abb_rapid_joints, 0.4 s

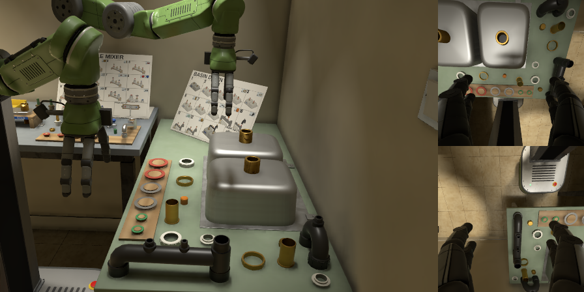R joints 31 -41 59 97 116 153 -5, 312 -336 280, 0 0 -100, 0 100 0, 126, tips 18 -74 147, 18 74 147, -18 74 147, -18 -74 147. L joints -24 27 43 39 127 138 -119, 583 -23 346, 0 0 -100, 1 -100 0, 126, tips 18 74 147, 18 -74 147, -18 -74 147, -18 74 147. Torso joints 827. Base. Camera 545 -1031 637, 4 92 -38, 100 -2 5
T_ROB_R: MoveAbsJ [30.9,-40.6,58.6,96.8,115.7,153.0,-5.3], vmax, fine, tool0;
T_ROB_R: g_MoveTo 126.1;
T_ROB_R: Set_thumb [18.4,-73.8,146.7];
T_ROB_R: Set_index [18.4,73.6,146.7];
T_ROB_R: Set_middle [-18.4,73.6,146.7];
T_ROB_R: Set_ring [-18.4,-73.6,146.7];
T_ROB_L: MoveAbsJ [-23.8,26.8,42.5,38.7,127.3,138.2,-118.5], vmax, fine, tool0;
T_ROB_L: g_MoveTo 126.1;
T_ROB_L: Set_thumb [18.4,73.9,146.6];
T_ROB_L: Set_index [18.4,-74.0,146.5];
T_ROB_L: Set_middle [-18.4,-74.0,146.5];
T_ROB_L: Set_ring [-18.4,74.0,146.5];
Set_torso [827.2];
Set_base [0.0,0.0,0.0];

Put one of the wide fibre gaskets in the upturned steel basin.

T_ROB_L: MoveAbsJ [-20.2,11.2,46.8,50.5,126.4,139.4,-108.8], vmax, fine, tool0;
T_ROB_L: g_MoveTo 100.6;
T_ROB_L: Set_thumb [18.4,58.1,146.9];
T_ROB_L: Set_index [18.4,-55.6,147.0];
T_ROB_L: Set_middle [-18.4,-55.6,147.0];
T_ROB_L: Set_ring [-18.4,55.6,147.0];
